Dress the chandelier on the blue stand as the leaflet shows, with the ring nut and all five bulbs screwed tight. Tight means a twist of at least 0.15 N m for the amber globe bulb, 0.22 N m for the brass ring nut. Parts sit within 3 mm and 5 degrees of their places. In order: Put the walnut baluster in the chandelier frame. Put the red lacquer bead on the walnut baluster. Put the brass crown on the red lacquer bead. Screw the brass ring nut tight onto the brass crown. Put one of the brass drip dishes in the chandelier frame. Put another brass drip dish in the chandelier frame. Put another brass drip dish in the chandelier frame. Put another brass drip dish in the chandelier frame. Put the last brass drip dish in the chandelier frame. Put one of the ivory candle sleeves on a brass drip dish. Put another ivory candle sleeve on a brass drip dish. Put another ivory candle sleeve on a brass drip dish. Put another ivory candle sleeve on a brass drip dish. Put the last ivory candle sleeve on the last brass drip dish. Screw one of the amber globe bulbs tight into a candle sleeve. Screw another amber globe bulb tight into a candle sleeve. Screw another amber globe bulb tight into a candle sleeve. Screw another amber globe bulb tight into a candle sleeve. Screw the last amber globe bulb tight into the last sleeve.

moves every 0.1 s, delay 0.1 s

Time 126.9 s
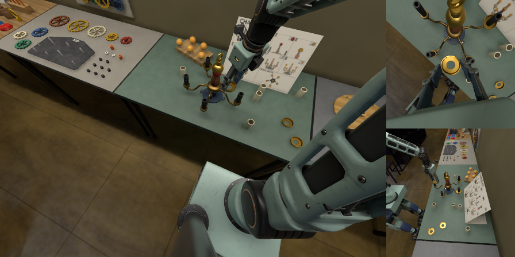C564 R533609357490598514580499560057e541499269

R457478528
R460479530
R462479533500499500500
R463481535500498500500
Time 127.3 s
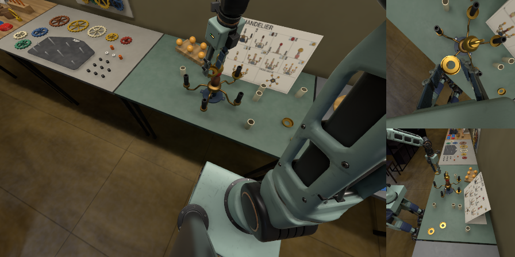C564 R514599368490599514579500562057e537502277

R463485537e482517531
R461492538501499501500
R463506536501499501500
R467521533
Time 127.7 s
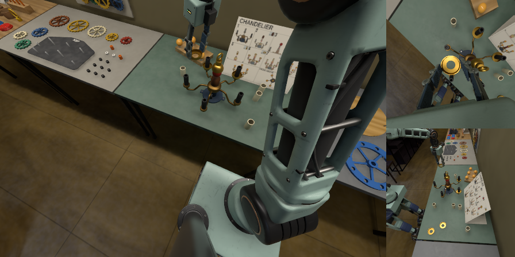C564 R497593383490599512578500563057e529510291

R474536526501499501500
R483546517
R492546508502499500500
R497541503501499500500
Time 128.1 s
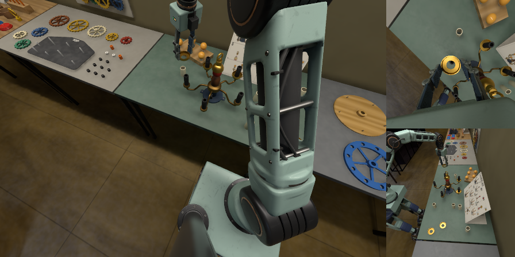C564 R486607394489599512577501564057e523521304

R500530501
R502520500
R501509500501499500500
R500503499
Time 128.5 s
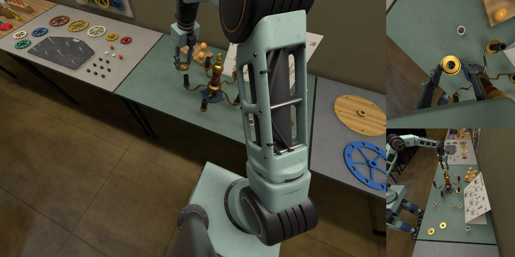C564 R485621395489599513576500565057e522524308

R500500500500500500500
hold
hold
hold
